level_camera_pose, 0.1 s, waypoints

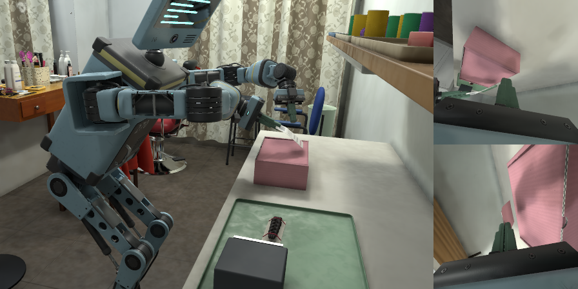R 218 320 1219, 90 37 -22, -36 93 7, 0. L 307 332 1377, 11 76 -64, 99 -1 17, 0. Base. Camera 484, 1 31 95, 100 -4 0
R555580555590537478464593507000 L577583594511576436599499517000 B500500500

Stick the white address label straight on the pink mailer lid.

R554581555590537479463593508002 L577583594512576436599499517000
